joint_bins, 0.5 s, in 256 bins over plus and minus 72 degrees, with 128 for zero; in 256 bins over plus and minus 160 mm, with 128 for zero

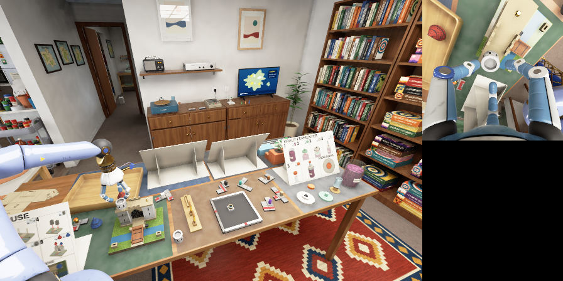R joints -43 52 -77 105 55 71 129, 491 -55 206, 0 -1 -100, -100 1 0, 52, tips 0 -34 146, 29 17 147, -29 17 147. Torso joints 580. Base. Camera -207 -302 801, 85 -24 -47, -29 -96 -2

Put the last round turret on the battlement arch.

145 116 136 142 121 112 60 122 128 123 128 132 130 128 123 131 128 128 128 128 128
